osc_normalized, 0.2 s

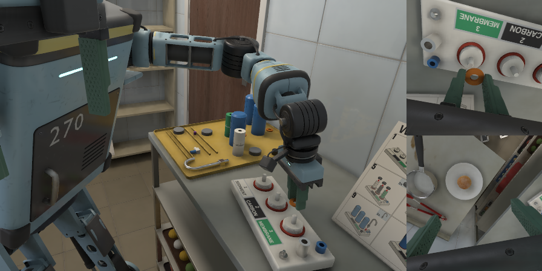R 320 -291 431, 0 0 -100, 0 100 0, 110. L 562 116 112, 11 8 -99, -50 86 1, 27. Base. Camera 500 -466 536, -25 86 -44, 95 30 4

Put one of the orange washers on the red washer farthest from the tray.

[0.000, 0.000, 0.000, 0.000, 0.000, 0.000, -1.00, 0.031, -0.039, -0.072, 0.000, 0.000, 0.000, 0.57, 0.000, 0.000, 0.000]
